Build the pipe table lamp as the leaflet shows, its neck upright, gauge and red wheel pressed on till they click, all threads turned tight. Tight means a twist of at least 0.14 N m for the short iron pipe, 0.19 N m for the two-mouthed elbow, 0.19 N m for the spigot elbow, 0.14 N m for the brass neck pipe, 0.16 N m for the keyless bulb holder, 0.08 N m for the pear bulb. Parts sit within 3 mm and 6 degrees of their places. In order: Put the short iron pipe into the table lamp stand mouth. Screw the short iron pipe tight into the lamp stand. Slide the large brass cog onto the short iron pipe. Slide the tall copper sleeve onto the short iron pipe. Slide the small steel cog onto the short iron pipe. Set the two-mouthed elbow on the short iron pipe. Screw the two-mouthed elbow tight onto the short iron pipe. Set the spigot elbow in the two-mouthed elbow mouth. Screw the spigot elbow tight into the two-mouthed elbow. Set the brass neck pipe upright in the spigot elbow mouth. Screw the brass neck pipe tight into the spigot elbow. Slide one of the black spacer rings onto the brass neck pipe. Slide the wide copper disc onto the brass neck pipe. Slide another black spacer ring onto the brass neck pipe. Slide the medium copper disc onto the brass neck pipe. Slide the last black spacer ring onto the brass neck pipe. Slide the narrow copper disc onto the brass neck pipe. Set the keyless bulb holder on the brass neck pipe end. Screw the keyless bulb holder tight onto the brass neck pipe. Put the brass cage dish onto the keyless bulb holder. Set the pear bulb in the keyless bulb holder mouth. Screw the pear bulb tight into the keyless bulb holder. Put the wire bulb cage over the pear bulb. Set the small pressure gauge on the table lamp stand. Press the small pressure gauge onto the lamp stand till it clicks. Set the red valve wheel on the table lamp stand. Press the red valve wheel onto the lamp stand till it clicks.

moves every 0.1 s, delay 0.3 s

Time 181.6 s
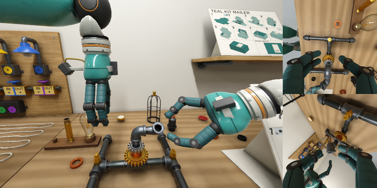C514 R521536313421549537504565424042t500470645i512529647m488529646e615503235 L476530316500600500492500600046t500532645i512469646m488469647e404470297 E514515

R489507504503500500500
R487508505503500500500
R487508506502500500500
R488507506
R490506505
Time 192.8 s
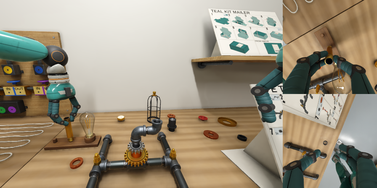C514 R566523291499600500546500411046t500468645i512531647m488531646e618462238 L428550346500600500543500590011t500515645i512487647m488487647e387477286 E514515

L512453487500463500500t500476488i500519491m500518491
L521458481500456500500t500475487i500520491
L529466477500451500500m500518491e502483500
L535475479500449500500t500476487e509486505
L537480484499449500500e515491510
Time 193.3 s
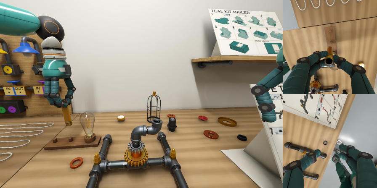C514 R566522291499600500546500411046t500468645i512531647m488531646e619462238 L432529343500600500502500600010t500515645i512487646m488488646e385469285 E514515

L539483489500449500500e519494514
L539487490500449500500e522496516
L540488491500449500500e524496516
R500498500 L540487492500449500500e526494515
L541491491500449500500e528495515
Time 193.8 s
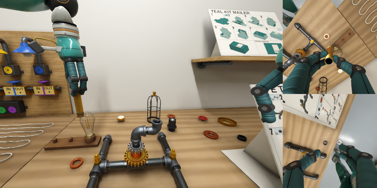C514 R566523291499600500546500411046t500468645i512531647m488531646e618462238 L451518333499600501420498560010t500514645i512487647m488488646e390463288 E514515

L542492491501449500500e530495513
L542493490501449500500e532494512
L544494489501449499500e534494512
L548498488501449499500e538495512
L549497488502451500500
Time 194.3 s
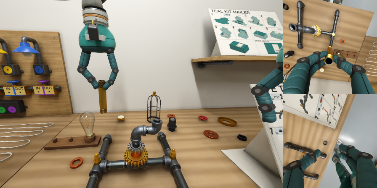C514 R566522291499600500546500411046t500468645i512531647m488531646e618463238 L473512328498600501404498471010t500514645i512487647m488488646e405460296 E514515

L546496487502458500500
L539498488501466500500
L530499492500476500500
L521499494500485499500
L511499497500492499500
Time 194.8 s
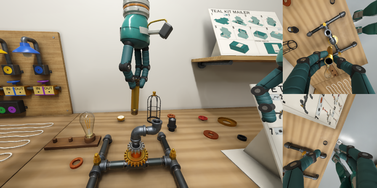C514 R566523291499600500546500411046t500468645i512531647m488531646e618462238 L498510321497600502460500408010t500514645i512487647m488488646e426457302 E514515

hold
hold
L500500500
L501501499
L505503498501500499500
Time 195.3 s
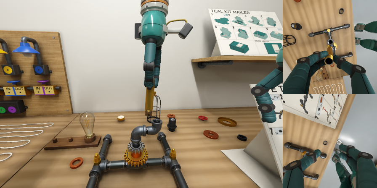C514 R566523291499600500546500411046t500468645i512531647m488531646e618462238 L506510319497600501480500402010t500514645i512487647m488488646e435456302 E514515

L509506497501500497500
L510507497501500497500
L509506497500500497500
hold
L502500499
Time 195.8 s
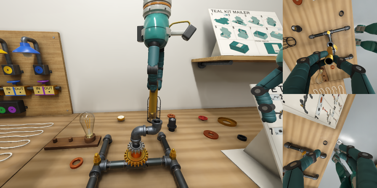C514 R566523291499600500546500411046t500468645i512531647m488531646e618462238 L509512319500600502479502402010t500514645i512487647m488488646e436457303 E514515

hold
hold
L500503501
L500506501500500499500
L500505500
Lt500477488i500521490m500518492
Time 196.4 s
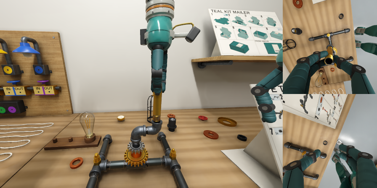C514 R566523291499600500546500411046t500468645i512531647m488531646e618462238 L511513318502600502479502402010t500514645i512487647m488488646e437459303 E514515

hold
hold
L499501500500521501500
L499500500500539501500e499501500
L499499500500530500500
L500496500
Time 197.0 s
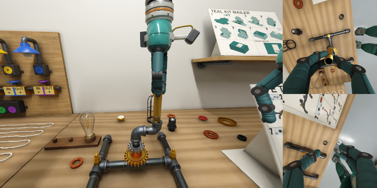C514 R566523291499600500546500411046t500468645i512531647m488531646e618462238 L511514318503600502479502402010t500514644i512487647m488488646e436460303 E514515

L500496500500502500500
hold
hold
L500497500501521500500
L500498500501542500500
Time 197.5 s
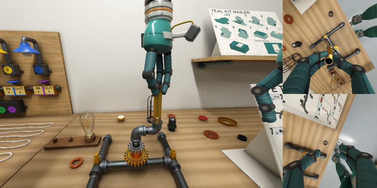C514 R566522291499600500546500411046t500468645i512531647m488531646e619462238 L511514318502600501444502417010t500514644i512487647m488487646e436460303 E514515

L500498500500550500500
L500498501500551500500e501501500
L500498501500550500500
L500498501500550500500
L501498501500550500500
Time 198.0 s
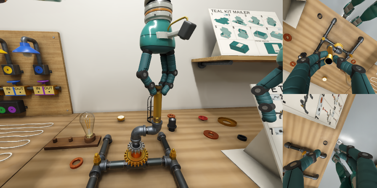C514 R566522291499600500546500411046t500468645i512531647m488531646e618462238 L511514318503600500412502453010t500514644i512487647m488487646e436462303 E514515

L501498501500551500500
L501498500500551500500e503500500
L501499500501551500500
L501499500501551500500
L501499500500551500500
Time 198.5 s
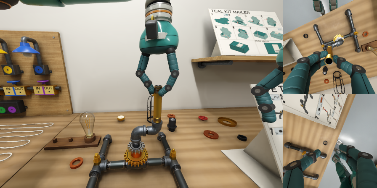C514 R566523291499600500546500411046t500468645i512531647m488531646e618462238 L511514319501600497410502544010t500514645i512487647m488487646e438464303 E514515

L501499500500550500500e504500500
L501499500500550500500
L501499500501551500500
L501499500501551500500
L501499499500550500500e502499500
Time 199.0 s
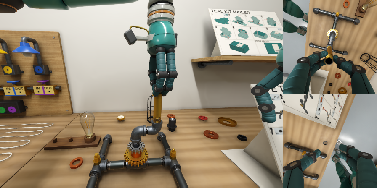C514 R566523291499600500546500411046t500468645i512531647m488531646e618462238 L511514319499600497483503598010t500514645i512487647m488487646e439465304 E514515

L501499499500550500500
L500499499501550500500
L500500499501547500500
L500500500500530500500
L500499500
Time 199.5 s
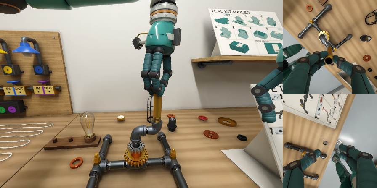C514 R566523291499600500546500411046t500468645i512531647m488531646e618462238 L512514319497600499570503572010t500514644i512487647m488487646e441465304 E514515

hold
hold
hold
hold
hold
hold
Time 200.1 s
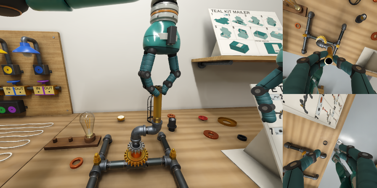C514 R566523291499600500546500411046t500468645i512531647m488531646e618462238 L512514319497600501594503534010t500514644i512487647m488487646e441466304 E514515

Lt500488495i500511495m500510496
L500499500500498500500t500499500i500501500m500501500
L500499500500492500500t500501500i500499500m500499500
L500499500500484500500t500502500i500497500m500497500e499496500
L500500500500469500500t500503499i500496499m500497499
L499500501500455500500t500505500i500493500m500493500
L499500501500449500500t500506500i500494500m500494500
L499500501500448500500t500503500e498497499
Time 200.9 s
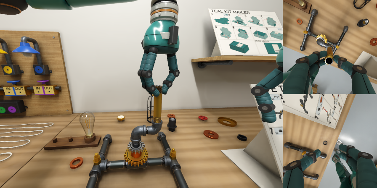C514 R566523291499600500546500411046t500468645i512531647m488531646e618462238 L512514319497600500586502550016t500517645i512485647m488484647e441466304 E514515

L499500500500448500500t500501500
L499499500500448500500
L499501500500449500500
L499500500500448500500e496497500
L499500500500448500500
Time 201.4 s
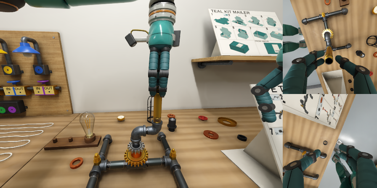C514 R566523291499600500546500411046t500468645i512531647m488531646e618462238 L511514319498600498510502600027t500523645i512478647m488478647e440465304 E514515

L499499500500448500500
L500499499499448500500
L500500499499448500500e496495499
L500500499500449500500
L500499499500449500500
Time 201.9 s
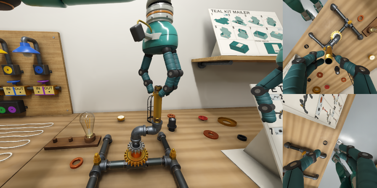C514 R566523291499600500546500411046t500468645i512531647m488531646e618462238 L511514319500600498423502564027t500522645i512478647m488478647e438464304 E514515

L499500499500448500500
L499500499500448500500
L500500499500448500500e498494499
L501500499500448500500
L501500499500448500500
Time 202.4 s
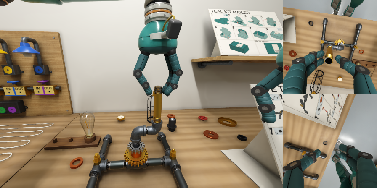C514 R566523291499600500546500411046t500468645i512531647m488531646e618462238 L511514318502600499404502473027t500522645i512478647m488478647e437462303 E514515

L501500500500448500500
L501500500500448500500e501494499
L501500500500448500500
L501500499500448500500
L501500500500448500500
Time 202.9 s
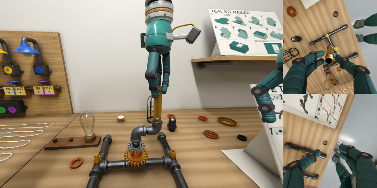C514 R566523291499600500546500411046t500468645i512531647m488531646e618462238 L511514318502600502468502405027t500522645i512478647m488478647e436460303 E514515

L501499500500448500500e503493499
L501499500500448499500
L501500501500448499500
L500500501500452500500t500497500i500504500m500504500
L500500500500470500500t500496500i500505500m500505500
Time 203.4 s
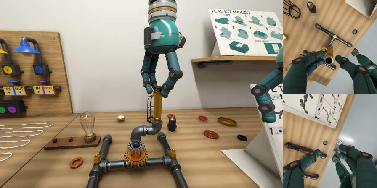C514 R566523291499600500546500411046t500468645i512531647m488531646e618462238 L511514318500600503560503420027t500522645i512478647m488478647e438457303 E514515

L500500500500489500500i500505500m500505500
Lt500496501i500505500m500505500e501496499
Lt500496501i500505500m500505500
Lt500496500i500505500m500505500
Lt500500499i500506500m500505500
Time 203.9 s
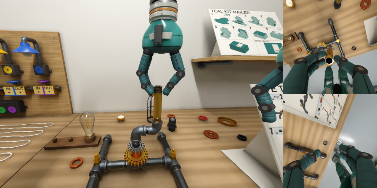C514 R566523291499600500546500411046t500468645i512531647m488531646e618462238 L511514318498600503594502465019t500519645i512483647m488483647e439456302 E514515

Lt500490496i500507497m500507497
Lt500480491i500514494m500513494
Lt500472486i500519491m500518491
L501500500500504500500i500518491
L500500500500521500500i500520490m500519491
L499500500500539500500
L499500500500548500500
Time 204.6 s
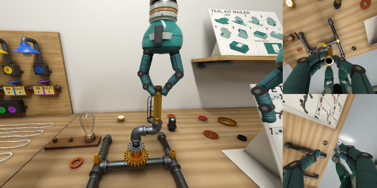C514 R566523291499600500546500411046t500468645i512531647m488531646e618462238 L512514318498600503593502464010t500515645i512487647m488488646e439455302 E514515

L499500500500549500500
L499500500500549500500e496502500
L499500500500550500500
L499500500500550500500
L499500500500550500500
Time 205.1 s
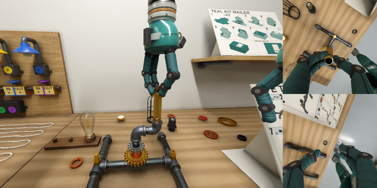C514 R566523291499600500546500411046t500468645i512531647m488531646e618462238 L511514318500600503543502410010t500514645i512488646m488488646e438458303 E514515

L499500500501550500500
L499500501501550500500e498502501
L499500501500549500500
L499500501500549500500
L499500501500550500500
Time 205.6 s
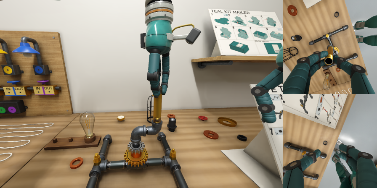C514 R566523291499600500546500411046t500468645i512531647m488531646e618462238 L511515318503600502453503412010t500514645i512488646m488488646e436461303 E514515

L500500501500550500500
L500500501500550500500e503501500
L500500501501550500500
L500500501501550500500
L500500501500549500500
